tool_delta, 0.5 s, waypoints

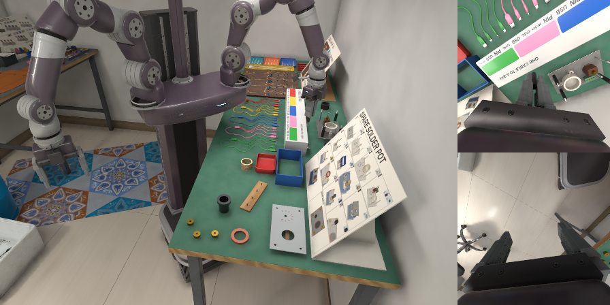R -479 542 629, 0 100 0, 87 0 50, 94. L 340 545 1040, -1 100 -1, 77 2 64, 11. Base. Camera 1482, 0 58 81, 100 0 0

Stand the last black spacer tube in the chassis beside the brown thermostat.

R500501499 L554685507499501500498
